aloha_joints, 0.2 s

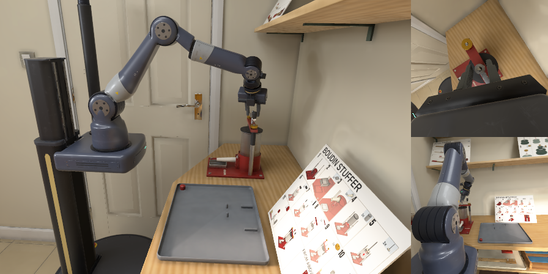R joints -1 46 60 31 68 96, 649 113 269, 14 48 -87, 96 -28 0, 35. Torso joints 555. Base. Camera 507 -1006 546, -5 94 -33, 100 6 2
[-0.010, 0.807, 1.041, 0.545, 1.185, 1.683, 0.32, 0.555, 0.000, 0.000, 0.000]

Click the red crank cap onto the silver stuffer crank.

[-0.001, 0.791, 1.037, 0.541, 1.207, 1.686, 0.32, 0.555, 0.000, 0.000, 0.000]
